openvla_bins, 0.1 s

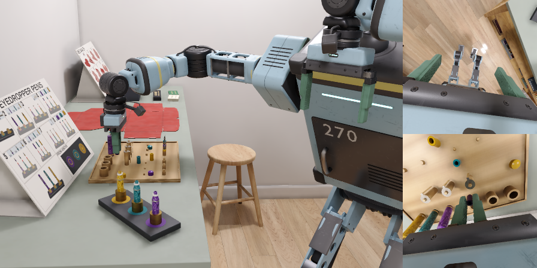R -270 46 1293, -2 95 32, -2 32 -95, 13. L 254 -48 783, -2 95 32, -71 -24 66, 110. Base. Camera 526, 2 -95 -32

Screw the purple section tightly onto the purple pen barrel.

132 119 117 129 124 127 21 128 128 128 128 128 128 255 128 128 128
